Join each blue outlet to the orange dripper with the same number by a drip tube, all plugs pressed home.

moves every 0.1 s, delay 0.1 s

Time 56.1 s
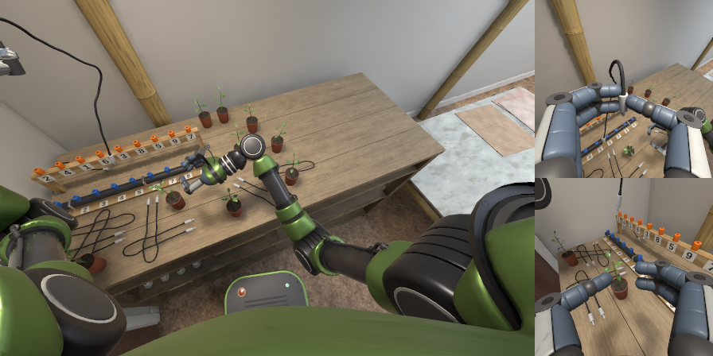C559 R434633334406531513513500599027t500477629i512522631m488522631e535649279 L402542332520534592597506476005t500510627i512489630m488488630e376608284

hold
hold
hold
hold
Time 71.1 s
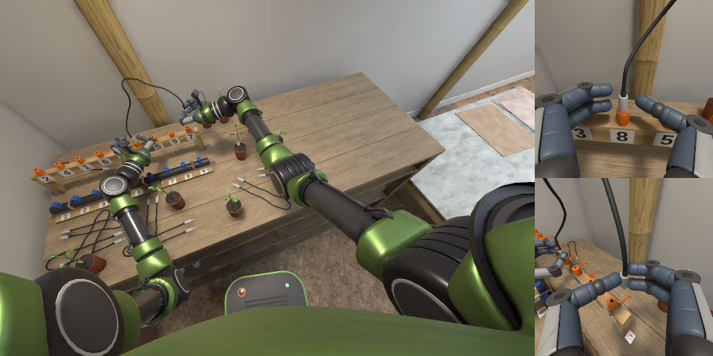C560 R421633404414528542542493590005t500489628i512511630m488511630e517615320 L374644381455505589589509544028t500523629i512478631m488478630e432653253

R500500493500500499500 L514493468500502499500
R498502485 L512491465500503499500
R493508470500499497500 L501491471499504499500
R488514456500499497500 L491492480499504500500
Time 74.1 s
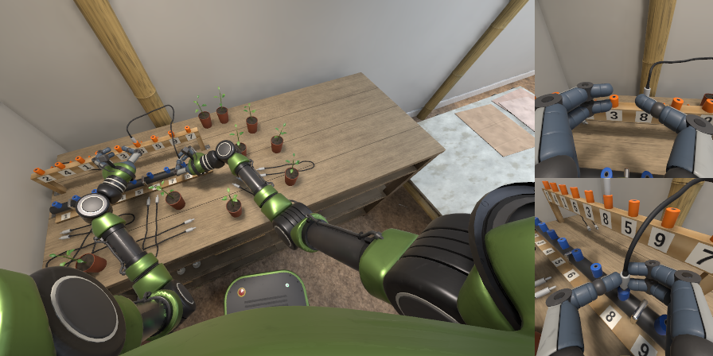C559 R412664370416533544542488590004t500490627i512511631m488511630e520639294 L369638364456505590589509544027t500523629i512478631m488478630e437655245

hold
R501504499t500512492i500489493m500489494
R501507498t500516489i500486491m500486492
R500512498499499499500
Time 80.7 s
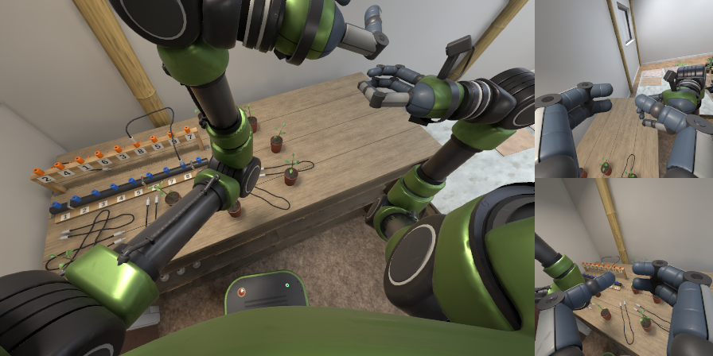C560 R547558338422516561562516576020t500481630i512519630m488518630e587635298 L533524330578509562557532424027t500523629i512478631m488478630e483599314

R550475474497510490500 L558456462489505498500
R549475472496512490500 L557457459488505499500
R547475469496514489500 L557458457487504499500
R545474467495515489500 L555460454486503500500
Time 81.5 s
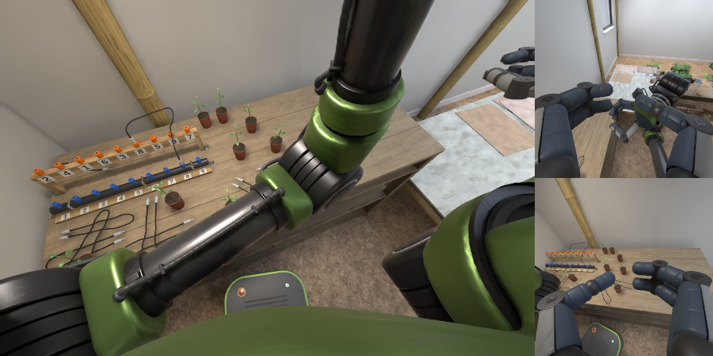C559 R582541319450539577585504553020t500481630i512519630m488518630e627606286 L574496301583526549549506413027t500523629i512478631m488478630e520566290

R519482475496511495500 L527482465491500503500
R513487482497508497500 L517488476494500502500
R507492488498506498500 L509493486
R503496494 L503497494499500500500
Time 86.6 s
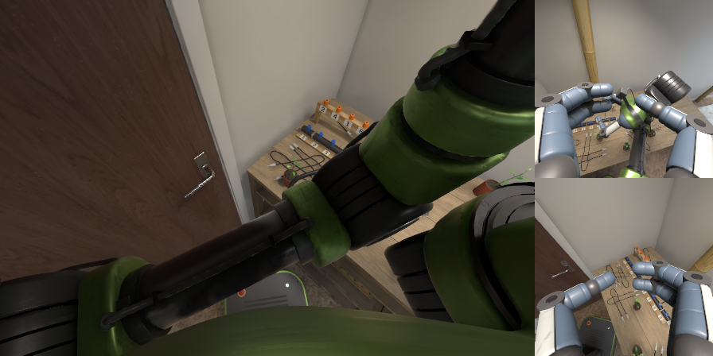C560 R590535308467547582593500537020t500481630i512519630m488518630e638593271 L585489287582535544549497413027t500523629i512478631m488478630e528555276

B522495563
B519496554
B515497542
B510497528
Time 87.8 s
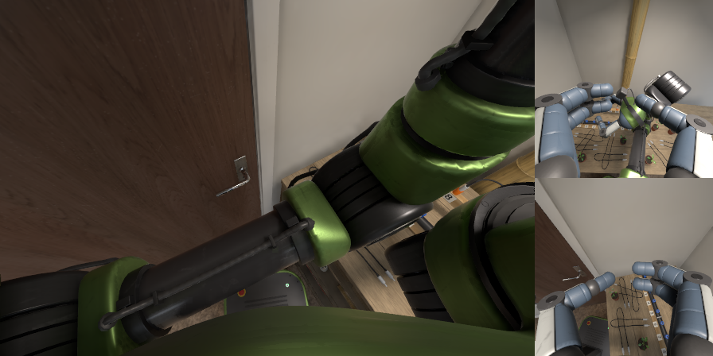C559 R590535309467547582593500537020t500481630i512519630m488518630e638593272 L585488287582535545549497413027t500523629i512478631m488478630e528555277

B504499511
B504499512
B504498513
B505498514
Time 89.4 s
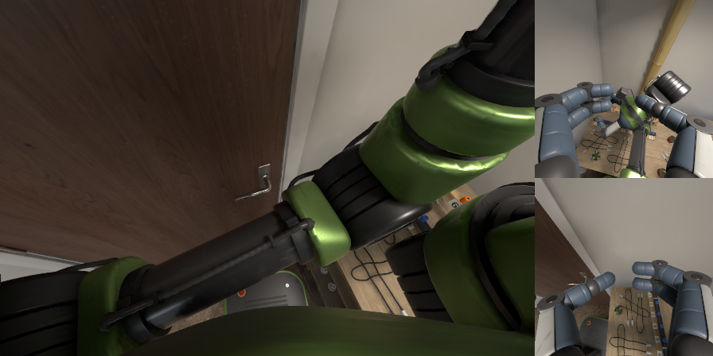C559 R590535309467547582593500537020t500481630i512519630m488518630e638593272 L585488287582535544549497413027t500523629i512478631m488478630e528555276

B506498516
B506498515
B505499514
B504499513
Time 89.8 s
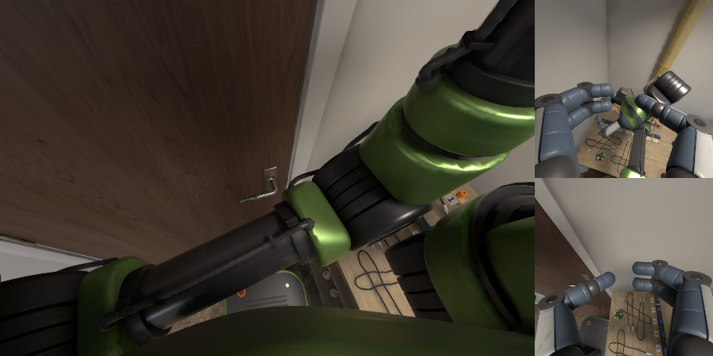C559 R590535309467547582593500537020t500481630i512519630m488518630e638593272 L585489287582535544549497413027t500523629i512478631m488478630e528555276

B504499512
B504499511
B504499510
B503499508
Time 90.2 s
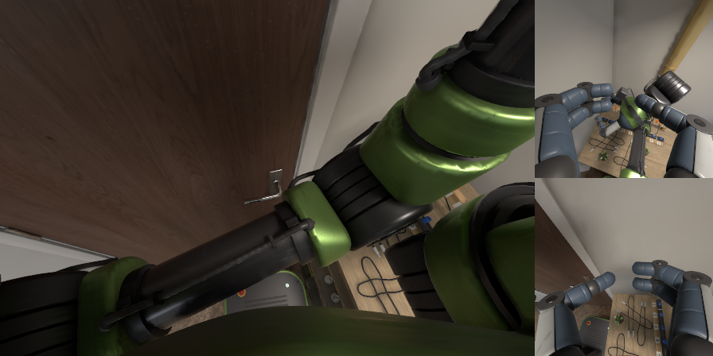C559 R590535308467547582593500537020t500481630i512519630m488518630e638593272 L585489287582535544549497413027t500523629i512478631m488478630e528555276

B502499507
B502500505
B501500504
hold
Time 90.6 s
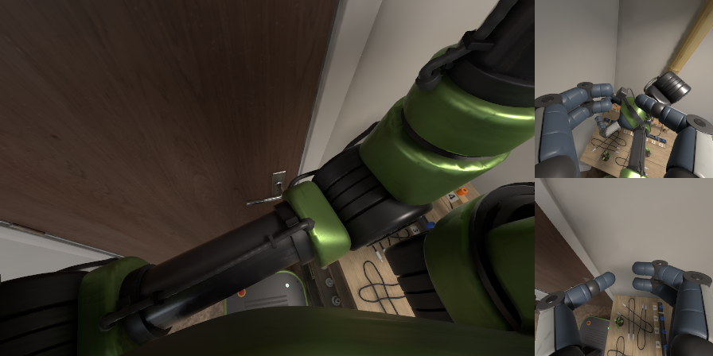C559 R590535308467547582593500537020t500481630i512519630m488518630e638593272 L585489287582535544549497413027t500523629i512478631m488478630e528555276

hold
hold
hold
hold
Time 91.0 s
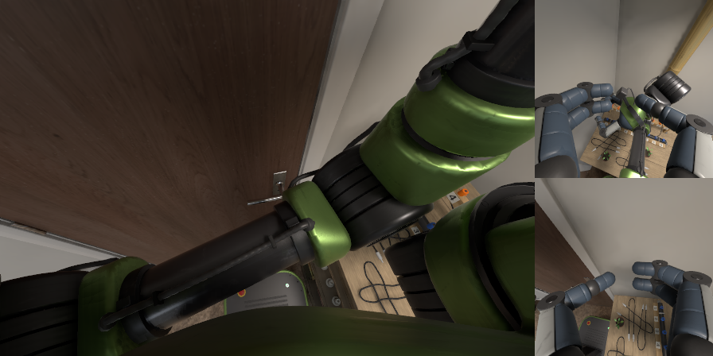C559 R590535308467547582593500537020t500481630i512519630m488518630e638593272 L585488287582535544549497413027t500523629i512478631m488478630e528555276

hold
hold
hold
hold
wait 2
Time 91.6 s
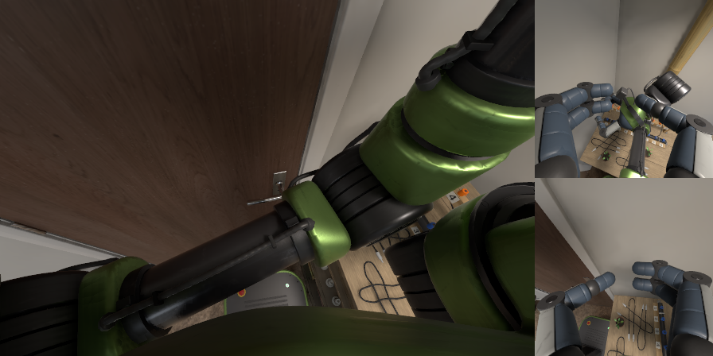C559 R590535309467547582593500537020t500481630i512519630m488518630e638593272 L585489287582535544549497413027t500523629i512478631m488478630e528555276

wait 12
R507507502500504502500
R518517505500509505500
R532530509499516509500
R542540512498521512500
R549549512497525514500
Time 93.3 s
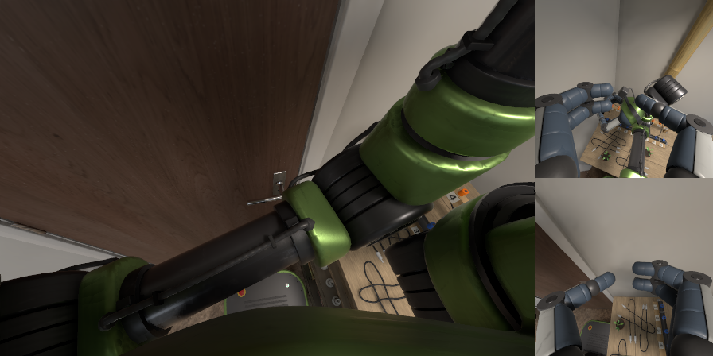C559 R596540311472546585596505528020t500481630i512519630m488518630e635600269 L585489287582535544549497413027t500523629i512478631m488478630e528555276

R552555511496527515500
R552558509494528515500
R551560507492528514500
R551561506490527514500
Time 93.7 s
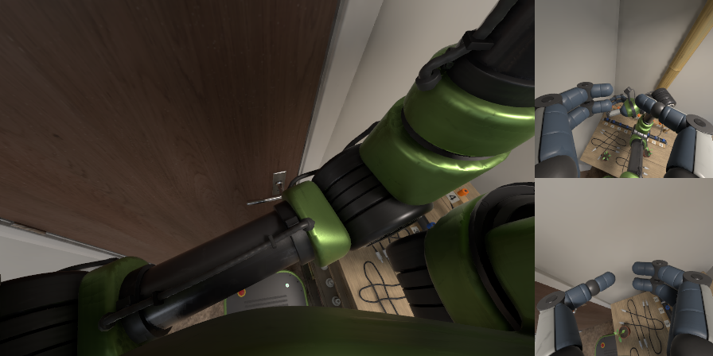C559 R615559315491546588597524497020t500481630i512519630m488518630e623621263 L585489287582535544549497413027t500523629i512478631m488478630e528555276

R551562504488527513500
R551562504486526513500
R550562503485525513500
R550562502484524513500
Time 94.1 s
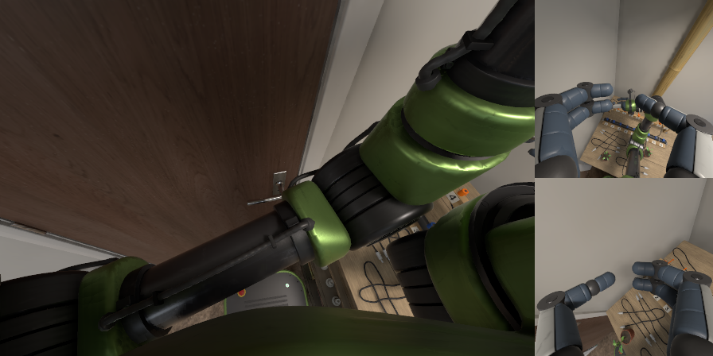C559 R634581318510558581585537463020t500481630i512519630m488518630e610634261 L585488287582535544549497413027t500523629i512478631m488478630e528555276

R549562502482524513500
R549562501480523512500
R549562501479522512500
R549562500477521512500
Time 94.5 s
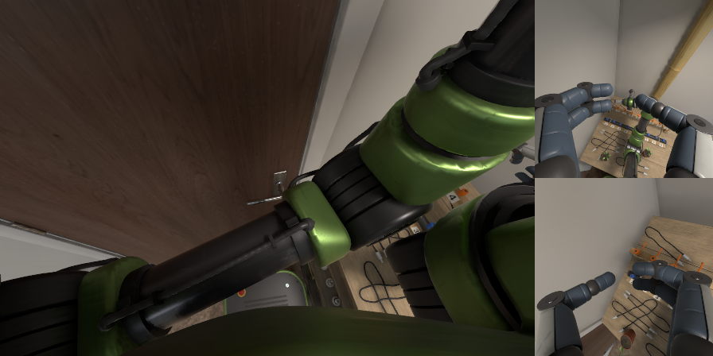C559 R652604318519576562564538433020t500481630i512519630m488518630e603639262 L585489287582535544549497413027t500523629i512478631m488478630e528555276

R549562499476521511500
R548563498473520511500
R547564497471520510500
R544564495469518510500
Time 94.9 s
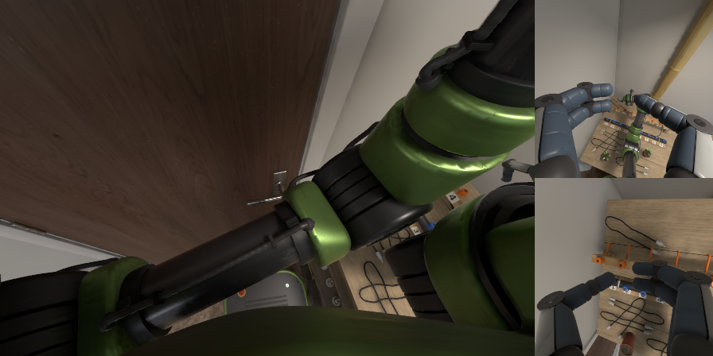C559 R669628317518593533539524411020t500481630i512519630m488518630e604638266 L585489287582535544549497413027t500523629i512478631m488478630e528555276

R540564494467517509500
R533561493469514507500
R525556493472510504500
R515550494480506502500
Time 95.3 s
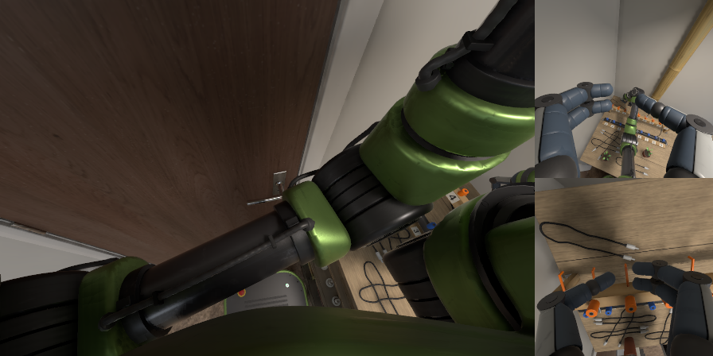C559 R684652314508599492519491402020t500481630i512519630m488518630e609632274 L585489287582535544549497413027t500523629i512478631m488478630e528555276

R507543496488503500500
R503534498
R501526499
R500515499500500499500
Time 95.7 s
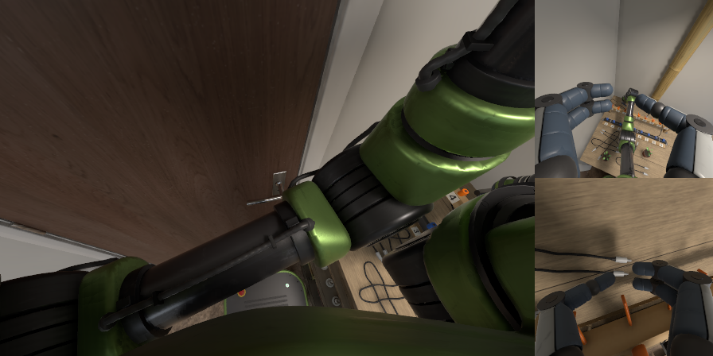C559 R687669312504596473514473405020t500481630i512519630m488518630e610630277 L585489287582535544549497413027t500523629i512478631m488478630e528555276

hold
hold
R499499500
hold
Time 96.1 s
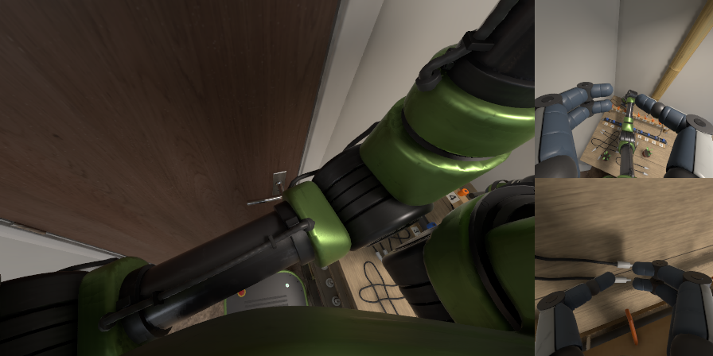C559 R688673312505596473513472405020t500481630i512519630m488518630e609631277 L585489287582535544549497413027t500523629i512478631m488478630e528555276

R499500499
R499509500
R500519500500500501500
R500525500
R500525500
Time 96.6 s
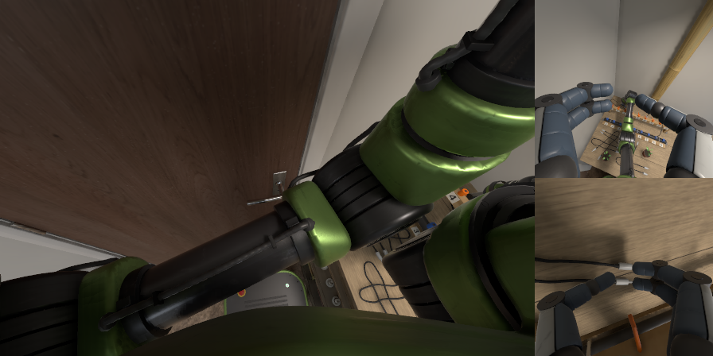C559 R688676312504596473513473405020t500481630i512519630m488518630e609631277 L585489287582535544549497413027t500523629i512478631m488478630e528555276

R499521500
R499516499
R499509499
R500504498
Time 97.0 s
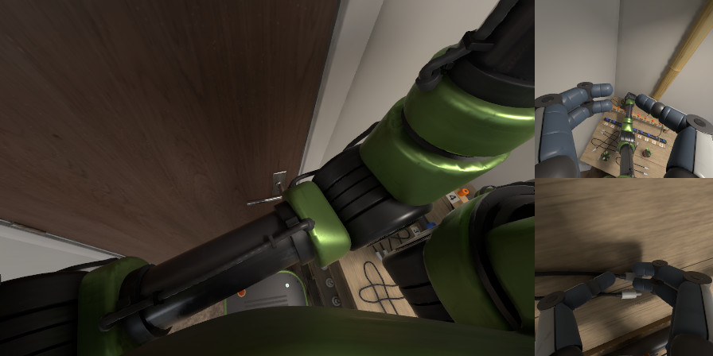C559 R688684313504596473514472405020t500481629i512519630m488518630e609631277 L585489287582535544549497413027t500523629i512478631m488478630e528555276

R504503497
R508503496m500501501
R514503495
R518502494t500498502
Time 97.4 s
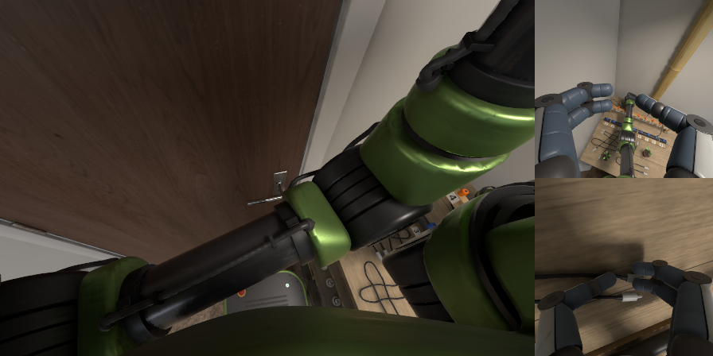C559 R690684313504596473514473405019t500482628i512519630m488517630e611630277 L585488287582535544549497413027t500523629i512478631m488478630e528555276

R520502494
R521502493t500497503
R521501493t500496503
R522501493
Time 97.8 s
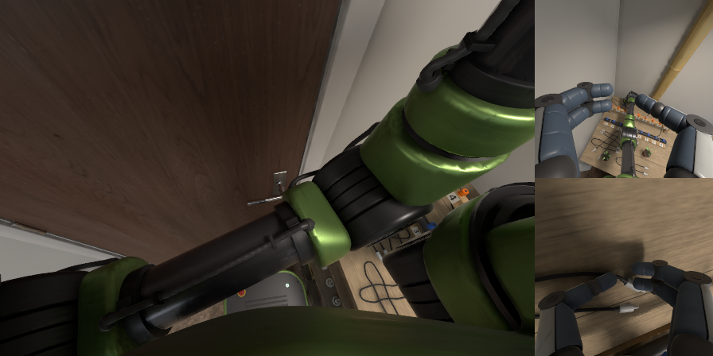C559 R696684311503596473514473405018t500483628i512519630m488518631e616625278 L586489287582535544549497413027t500523629i512478631m488478630e528555276

R522502494
R521502494t500495504
R514502495
R507500496
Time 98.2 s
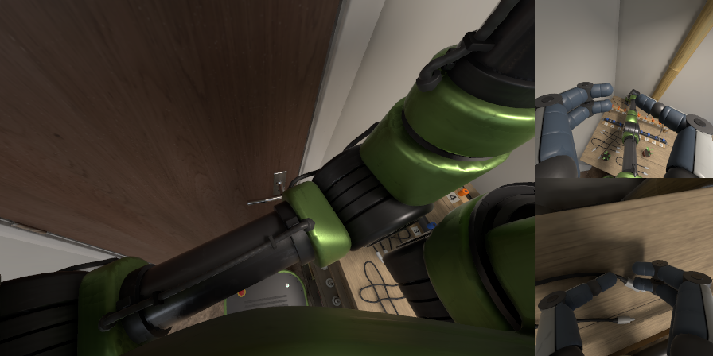C559 R704684310503596473514473405019t500483628i512519630m488518631e623616278 L585488287582535544549497413027t500523629i512478631m488478630e528555276

R502495497t500495504
R501487497t500495503
R500478498
R499472498
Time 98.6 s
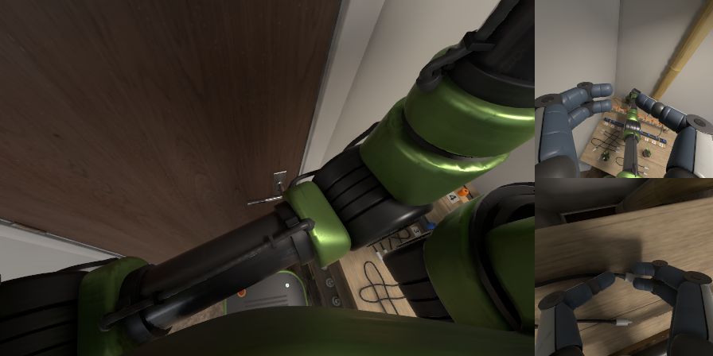C559 R705683309504596473514473405022t500479632i512519630m488518631e624614278 L585489287582535544549497413027t500523629i512478631m488478630e528555276

R498477499t500502498
Rt500503498
Rt500503498
hold
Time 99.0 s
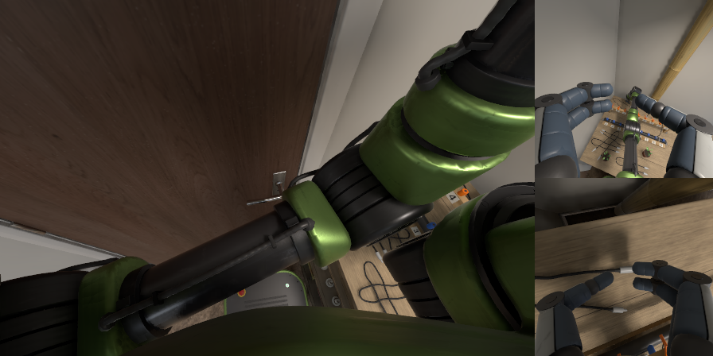C559 R705676309504596473514473405022t500479631i512519630m488518631e623616278 L585488287582535544549497413027t500523629i512478631m488478630e528555276

hold
hold
hold
hold
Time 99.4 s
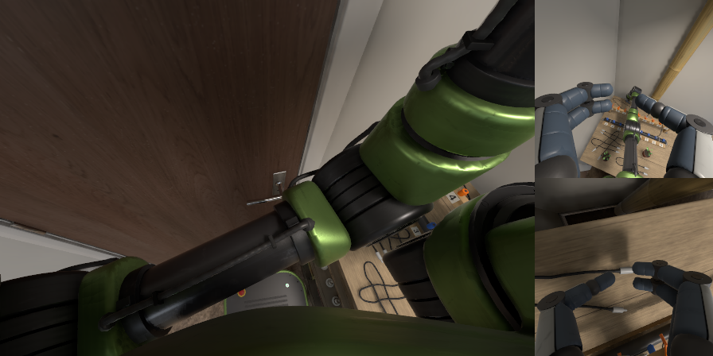C559 R705676309504596473514473405021t500480630i512519630m488518631e623615278 L585489287582535544549497413027t500523629i512478631m488478630e527555276

R499498499
hold
hold
hold
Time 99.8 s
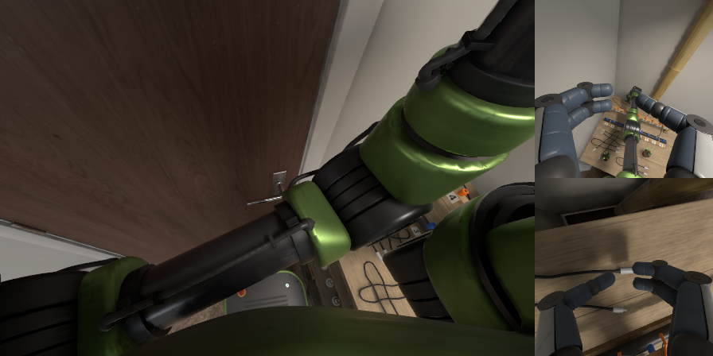C559 R705675309504596473514473405021t500480630i512519630m488518631e624615278 L585488287582535544549497413027t500523629i512478631m488478630e528555276

R493498502504500502500
R487498506507499505500
R481498509510499508500
R479498511511499509500
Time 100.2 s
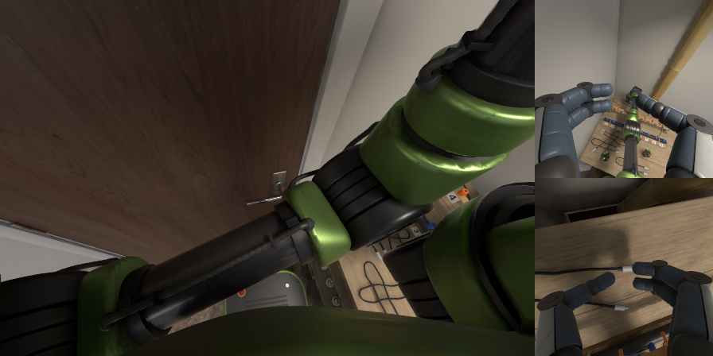C559 R704675310502597476514476404021t500480630i512519630m488518631e623616277 L585489287582535544549497413027t500523629i512478631m488478630e528555276

R482498509510499508500
R486498506508499506500
R491498503
hold
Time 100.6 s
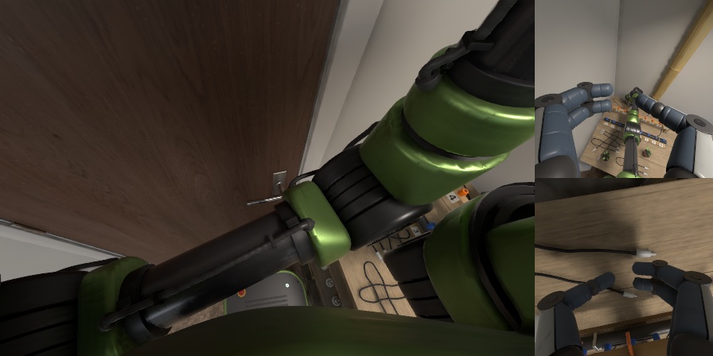C559 R697675314493599488517489402021t500480630i512519630m488518631e622618276 L585488287582535544549497413027t500523629i512478631m488478630e528555276

R498499499501500501500
R499499499
hold
hold
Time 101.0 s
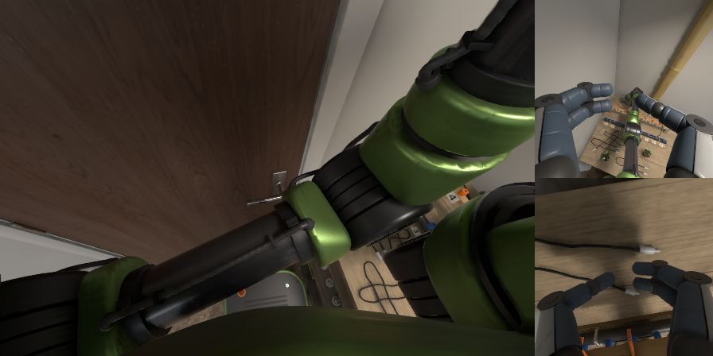C559 R697675315491599490518492402021t500480630i512519630m488518631e622618276 L585489287582535544549497413027t500523629i512478631m488478630e528555276

R498487499t500497500i500503501m500503500 Lt500496500i500504500m500504500
R498473499501500499500 Lt500498499i500502499m500502499
R495455501505499498500 L500499498t500497500i500503500m500503500
R490443502512498497500i500501500 L502499498t500497499i500502500m500502500
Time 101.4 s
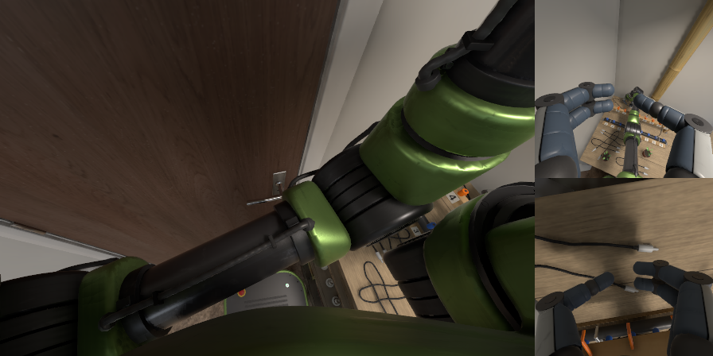C559 R696672315491599490518492402025t500478630i512520631m488520631e622618276 L585489287582535544549497413023t500520629i512481630m488480630e527555276

R479436504521494494500 L504499499t500494497i500505498m500504498
R466435504529490492500 L505499499t500499500i500501500m500501500
R455437502532487490500 L504500499t500502502i500499501m500500501
R452442500530486489500 Lt500503502
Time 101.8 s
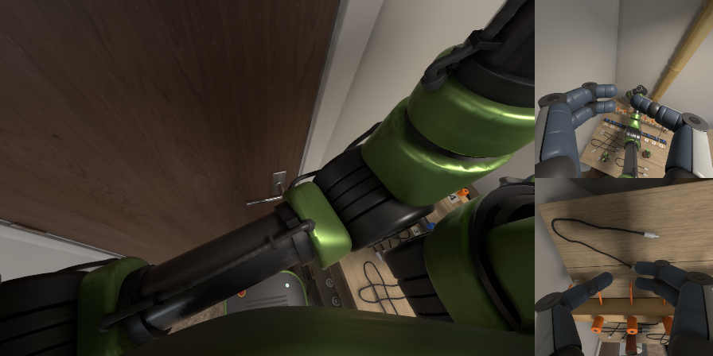C559 R691651317498599511524512404027t500478630i512521631m488521631e617625271 L587488287582535544548497413016t500516627i512484629m488483629e528555276

R464460499520489492500
hold
R494494500
hold
